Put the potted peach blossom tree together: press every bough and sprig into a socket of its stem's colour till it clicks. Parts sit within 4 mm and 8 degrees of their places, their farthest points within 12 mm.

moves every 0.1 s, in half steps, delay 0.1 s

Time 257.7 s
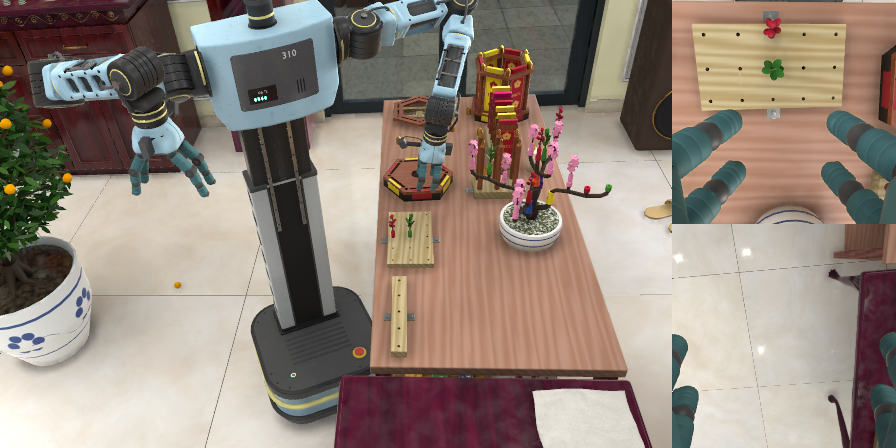C540 R413656473500600500599500484112t519434631i519566631m481566631r481434631e355623518 L536747580484598509514493599050t518533631i519467631m481467631r481533631e569651633

L387588515494520519500
L400582514494516514500
L421572512495512512500
L444562509e503546434
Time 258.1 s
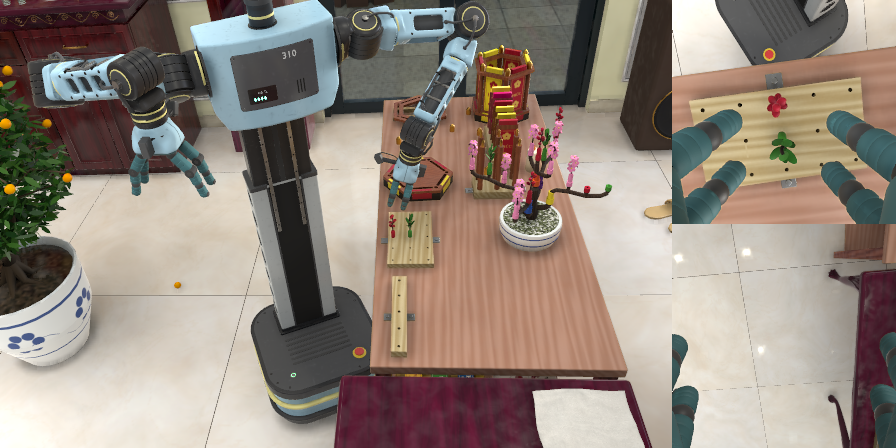C540 R413656473500600500599500484112t519434631i519566631m481566631r481434631e355623518 L519761582476597508525498597050t518533631i519467631m481467631r481533631e572660620

L465544506e502530454
L482526504e501516470
hold
hold
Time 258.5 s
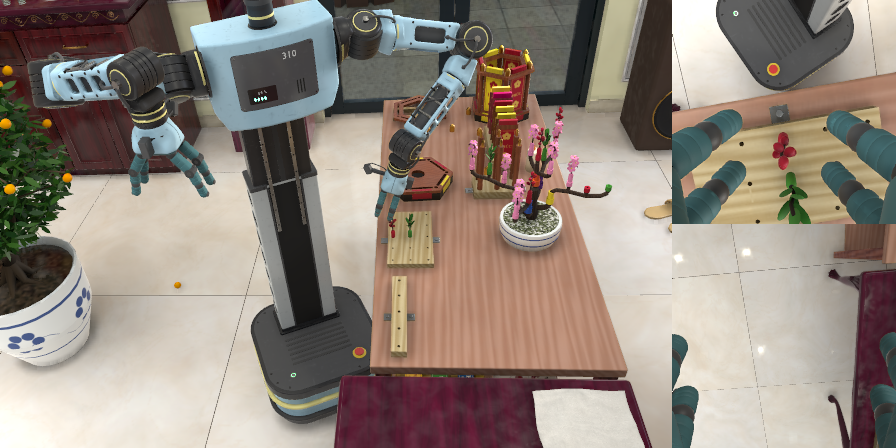C540 R413656473500600500599500484112t519434631i519566631m481566631r481434631e355623518 L513768583474596508527500596050t518533631i519467631m481467631r481533631e572664614

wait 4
L501500502
hold
hold
L501500502
hold
hold
hold
